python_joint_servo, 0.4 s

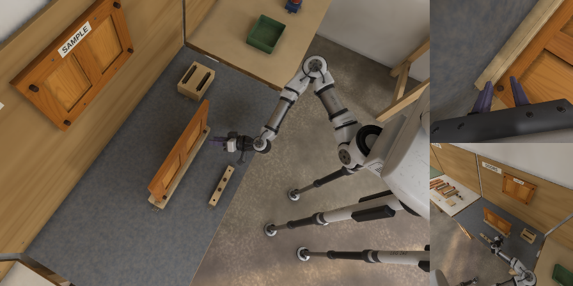R joints 34 101 -114 133 14 -68 -30, 719 226 71, 81 32 -49, 4 80 59, 34. Torso joints 654. Base. Camera 518 635 1143, 16 -35 -92, -78 -62 9
arm.servo_j([0.586, 1.757, -1.994, 2.325, 0.246, -1.194, -0.522])
arm.gripper.move(0.034)
torso.move(0.654)
base.move(0.000, 0.000, 0.000)

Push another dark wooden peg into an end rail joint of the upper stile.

arm.servo_j([0.583, 1.690, -1.855, 2.320, 0.483, -1.179, -0.424])
